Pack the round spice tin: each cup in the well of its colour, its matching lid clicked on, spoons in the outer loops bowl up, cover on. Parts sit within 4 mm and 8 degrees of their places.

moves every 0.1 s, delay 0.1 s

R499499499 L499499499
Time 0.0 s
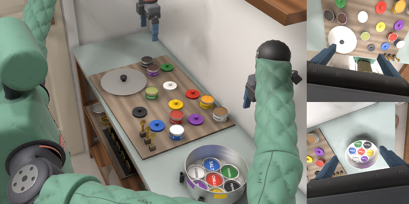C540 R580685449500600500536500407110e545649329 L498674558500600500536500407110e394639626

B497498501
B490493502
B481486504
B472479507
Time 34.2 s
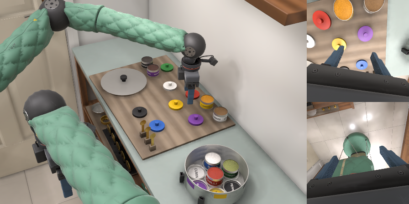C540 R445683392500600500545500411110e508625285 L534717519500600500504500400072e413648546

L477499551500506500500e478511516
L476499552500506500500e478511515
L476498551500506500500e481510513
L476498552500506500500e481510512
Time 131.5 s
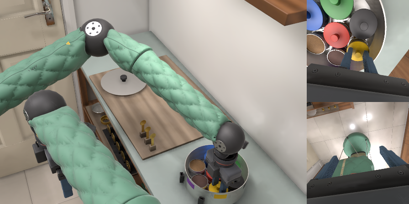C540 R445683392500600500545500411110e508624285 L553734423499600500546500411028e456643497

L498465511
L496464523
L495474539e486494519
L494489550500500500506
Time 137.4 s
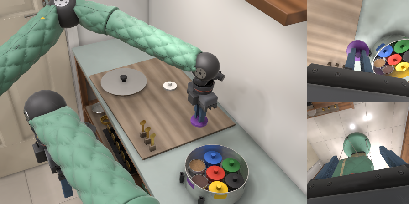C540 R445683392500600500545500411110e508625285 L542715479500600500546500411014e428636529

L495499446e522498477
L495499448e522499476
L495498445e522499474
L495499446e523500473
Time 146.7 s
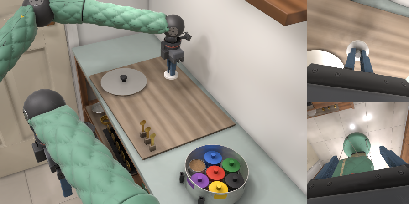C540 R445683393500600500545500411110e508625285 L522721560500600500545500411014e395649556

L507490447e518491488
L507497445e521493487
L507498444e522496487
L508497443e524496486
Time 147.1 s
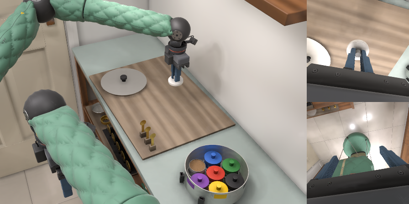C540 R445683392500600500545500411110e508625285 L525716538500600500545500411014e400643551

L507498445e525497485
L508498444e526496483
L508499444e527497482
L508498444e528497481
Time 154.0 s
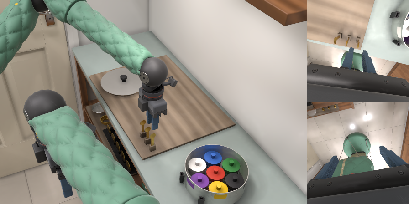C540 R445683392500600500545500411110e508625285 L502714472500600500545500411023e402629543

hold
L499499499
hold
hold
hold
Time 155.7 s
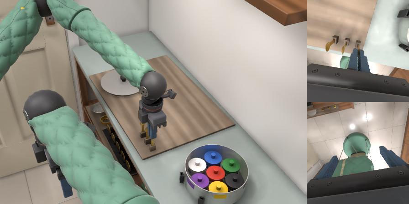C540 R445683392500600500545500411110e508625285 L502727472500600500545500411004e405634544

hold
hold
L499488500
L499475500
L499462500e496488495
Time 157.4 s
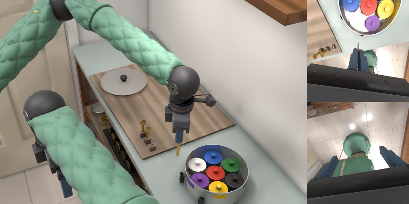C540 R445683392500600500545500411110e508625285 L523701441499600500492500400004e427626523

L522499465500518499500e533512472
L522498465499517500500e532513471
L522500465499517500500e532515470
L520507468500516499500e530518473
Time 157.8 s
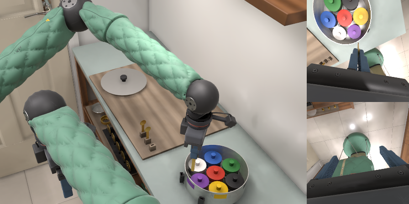C540 R445683392500600500545500411110e508624285 L534702425499600500466500406004e440630512

L516515473500514499500e526519477
L509518485500508499500
L503516494500503499500
L499509500
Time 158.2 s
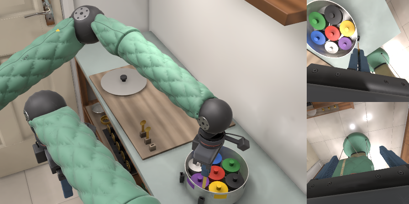C540 R445683392500600500545500411110e508624285 L540708415500600500451500413004e449635503

hold
L499498501500500500500
hold
L499500500
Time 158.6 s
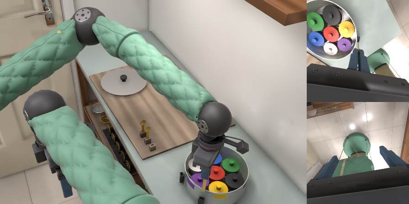C540 R445683392500600500545500411110e508624285 L540710415500600500451500413004e450637503

L498507500
L498514500
L498516500e507512498
L498514500e506510498
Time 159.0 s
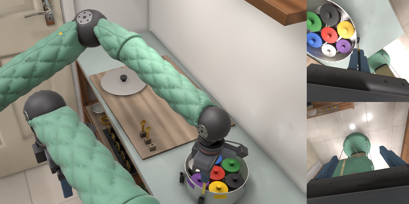C540 R445683392500600500545500411110e508624285 L540715415500600500451500413004e451639503

L498510500e506510498
L498507500e506510499
L499505500e505508498
L499504501
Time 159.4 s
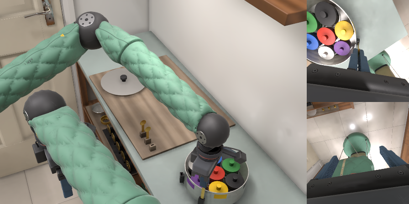C540 R445683392500600500545500411110e508624285 L540719415500600500451500413004e452640503

L499502501
hold
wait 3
L498498500
hold
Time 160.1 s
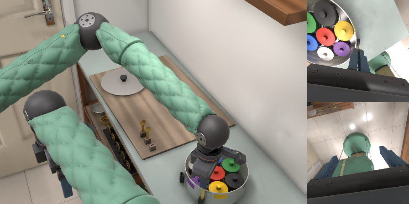C540 R445683392500600500545500411110e508624285 L540721415500600500451500413004e452641503

hold
hold
L499505501
L499512501
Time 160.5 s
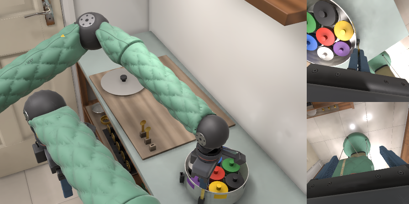C540 R445683392500600500545500411110e508624285 L540721415500600500451500413004e452641503

L498514500
L498512500
hold
L499500501500500500513
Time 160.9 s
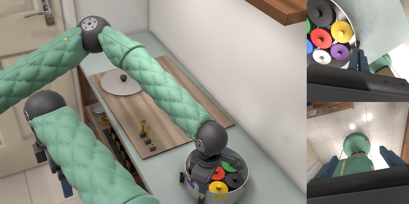C540 R445683392500600500545500411110e508624285 L540727415500600500451500413004e453644504

hold
hold
hold
L499497500
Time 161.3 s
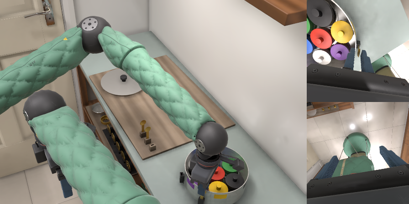C540 R445683392500600500545500411110e508624285 L540727415500600500451500413017e453645504

L499488500e501498497
L498476501e498493498
L494464507500498500500e493488502
L489460514500494500500e487484508
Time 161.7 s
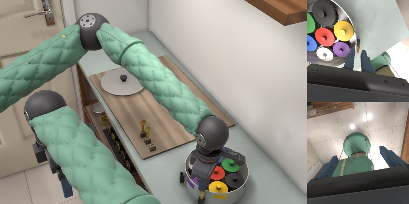C540 R445683392500600500545500411110e508624285 L539720416500600500451500413017e452642503

L483465526500489500500e480484518
L476477535500485500500e475488526
L473489541500483500500e473493530
L473495542500482500506e472496531
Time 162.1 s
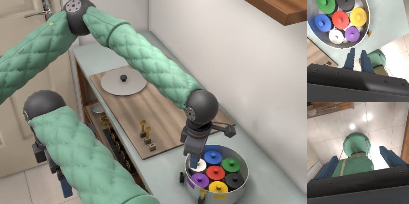C540 R445683392500600500545500411110e508624285 L530708431501600500471501404017e438632515

L473499540499482501500e472498529
L473498540500482501500e471498528
L472498541500482500500e470499528
L472498542500482500500e468499527
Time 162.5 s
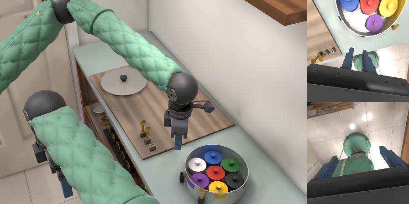C540 R445683392500600500545500411110e508625285 L520708446500600500495500400023e427630525

L472499542500482500500e468500525
L473499541500483500500e469502524
L473498541500483501500e468502523
L473499541500482501500e467503522
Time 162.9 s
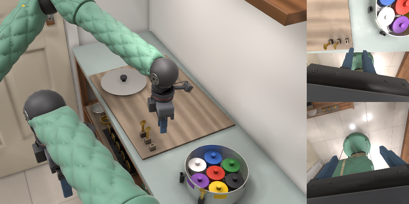C540 R445683392500600500545500411110e508625285 L508708464500600500522500402023e411628537

L475503538500483500500e470505520
L478507532501486500500
L485513522501491500500
L493514509500496500500
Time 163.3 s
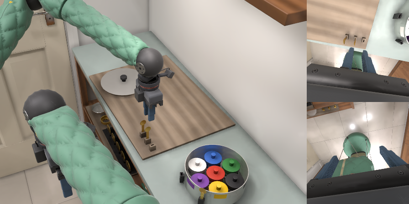C540 R445683392500600500545500411110e508625285 L498710479500600500544500410023e396629546

L498510502
hold
hold
hold
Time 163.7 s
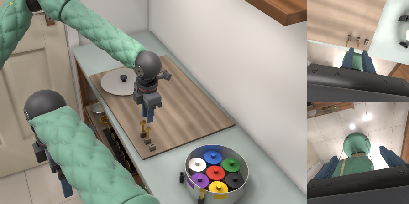C540 R445683392500600500545500411110e508625285 L498714481500600500546500411023e394631548

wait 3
L499499499
hold
L499499499
hold
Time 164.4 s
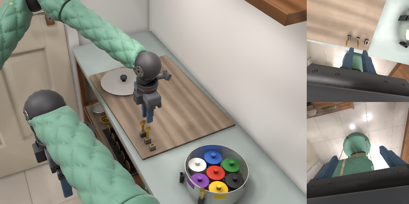C540 R445683392500600500545500411110e508625285 L498714480500600500545500411023e394631548

hold
L499508500
L499517500e510508499
L499521500
L499519500
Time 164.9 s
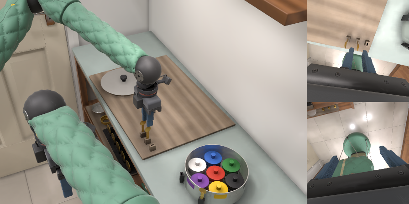C540 R445683392500600500545500411110e508625285 L498719480500600500545500411023e395632548

L499517500
L499513500
L499506499
L499500499
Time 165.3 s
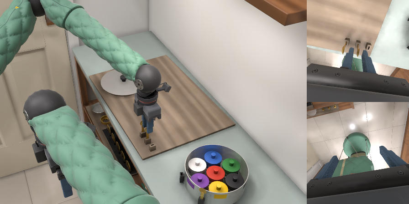C540 R445683392500600500545500411110e508625285 L498726481500600500545500411023e397636549

hold
L499498500500500500477
hold
hold
hold
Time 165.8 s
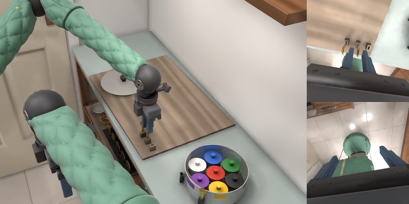C540 R445683392500600500545500411110e508625285 L498726480500600500545500411022e397636549

hold
hold
hold
L499499499500500500500
hold
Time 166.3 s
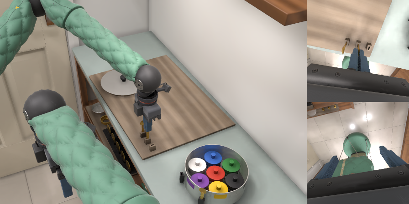C540 R445683392500600500545500411110e508625285 L498726481500600500545500411004e398636549

hold
L499488499e501497498
L499475499e498492497
L499460499e495489496
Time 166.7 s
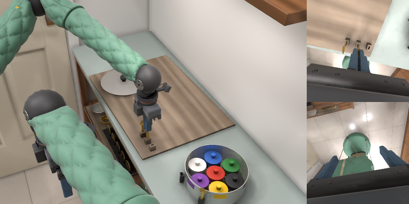C540 R445683392500600500545500411110e508625285 L498723481500600500545501411004e396633548

L500452499e494487496
L502455497500504500500e499488494
L504464493500510500500e505492493
L506479490500514500500e512499493
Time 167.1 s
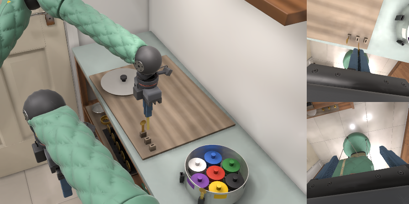C540 R445683392500600500545500411110e508625285 L498707480500600500543500410004e393628547

L508491487500517500500e517504494
L508498486500518500500e519506495
L508498487500518500500e519507495
L508498487500518500500e518507495
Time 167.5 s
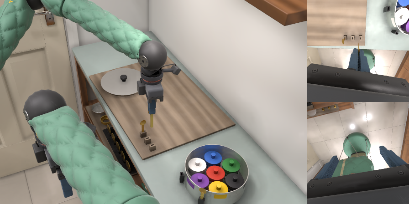C540 R445683392500600500545500411110e508625285 L502701475500600500520500402004e398627544

L507499486500519500500e518508494
L507499486500519499500e518508494
L508499487500518499500e518509495
L508498487500518500500e518508494
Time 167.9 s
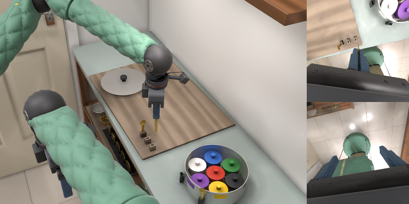C540 R445683392500600500545500411110e508625285 L505701469500600500492500400004e404629542

L508499487500518500500e519508493
L508499487500518500500e518508494
L508498487500519500500e518508493
L507499487500518500500e517508493
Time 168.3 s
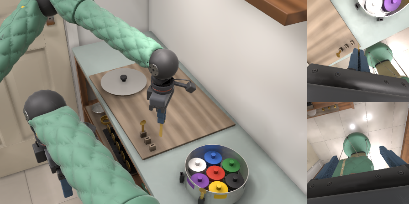C540 R445683392500600500545500411110e508625285 L510701463500600500465500406004e410631540

L507499487500518499500
L508498487500518499500
L508499487500518500500
L507499487500518500500
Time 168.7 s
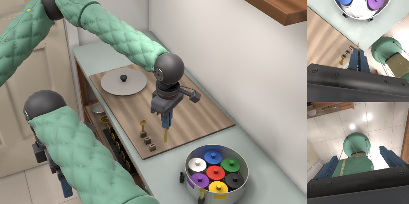C540 R445683392500600500545500411110e508625285 L514701458500600500440501420004e416633537

L507498487500518500500e516507492
L507498487500518500500e516506491
L508499487500518500500e517508491
L508499488500518500500e516510492
